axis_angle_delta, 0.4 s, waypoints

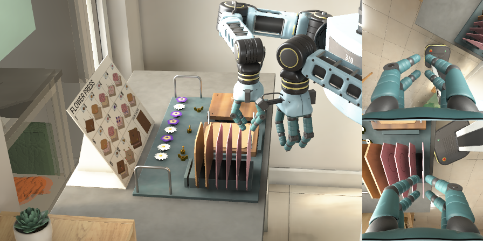R 382 -47 206, 0 0 -100, -90 43 0, 10, tips 19 -13 131, 19 13 131, -19 13 131, -19 -14 131. L 392 261 316, 0 0 -100, 0 -100 0, 8, tips 19 12 131, 19 -12 131, -19 -12 131, -19 12 131. Base. Camera 931 1372 1028, -21 -86 -47, -96 27 -5

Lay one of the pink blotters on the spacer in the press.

right position: 0.0 -0.1 -3.4; gripper: 1.1; thumb: 0.0 -0.1 0.0; index: 0.0 0.0 0.0; middle: 0.0 0.0 0.0; ring: 0.0 0.0 0.0
left position: 0.0 0.0 0.0; rotation: -0.41 -0.91 -0.03 0.1; thumb: 0.0 0.0 0.0; index: 0.0 0.0 0.0; middle: 0.0 0.0 0.1; ring: 0.0 0.0 0.0
base: 0.0 0.0 0.0
